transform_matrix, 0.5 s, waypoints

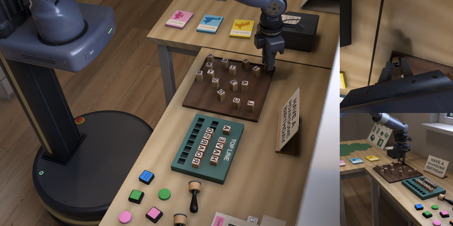R 689 171 36, 1 1 -100, 54 -84 0, 28. Base. Camera 850 -839 869, -33 62 -72, 92 37 -10
matrix: 0.839 0.544 0.005 0.689 0.544 -0.839 0.007 0.171 0.008 -0.003 -1.000 0.036; gripper: 0.028
base: 0.000 0.000 0.000

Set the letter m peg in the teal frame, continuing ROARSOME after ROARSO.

matrix: 0.837 0.548 0.005 0.689 0.548 -0.837 0.007 0.171 0.008 -0.003 -1.000 0.035; gripper: 0.000
